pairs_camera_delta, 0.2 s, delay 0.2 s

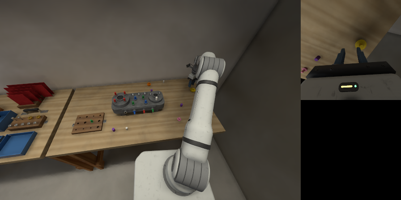R 363 -138 950, 0 66 75, 79 -46 41, 37. Base. Head -3 49. Camera 725, 0 -65 -76

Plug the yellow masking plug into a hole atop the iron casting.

position x=+38 y=+9 z=+35 rotation rx=+0.5 ry=+0.0 rz=+0.0 | base forward=+0 left=+0 turn_left=+0.0
